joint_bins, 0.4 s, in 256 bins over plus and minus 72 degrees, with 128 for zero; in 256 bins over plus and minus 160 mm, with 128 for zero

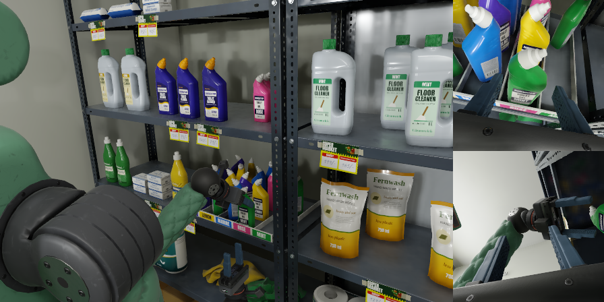R joints 9 -4 -5 77 -4 94 -105, 689 -144 0, 0 0 100, 99 -15 0, 55. L joints 29 -5 -34 107 -7 -84 21, 817 -126 113, 77 -20 -61, -25 -97 0, 69. Torso joints 694. Base. Camera -236 -583 642, 86 41 -29, 41 -91 -6

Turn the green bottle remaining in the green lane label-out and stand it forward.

127 130 130 130 129 127 130 128 132 122 125 126 131 120 125 134 128 128 128 128
